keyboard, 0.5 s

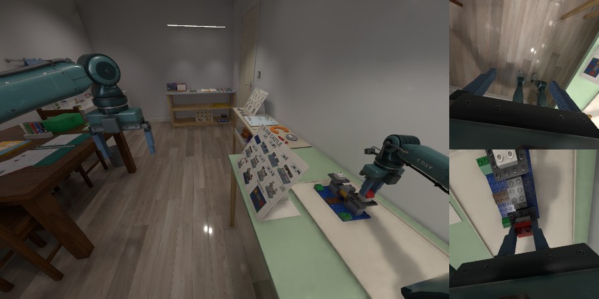R 558 436 420, 0 100 1, 99 0 12, 31. L -274 225 371, 0 100 0, 98 0 19, 110. Base. Camera 570, 0 51 86, 100 0 0

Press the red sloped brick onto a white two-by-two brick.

R> f4 w2 x31
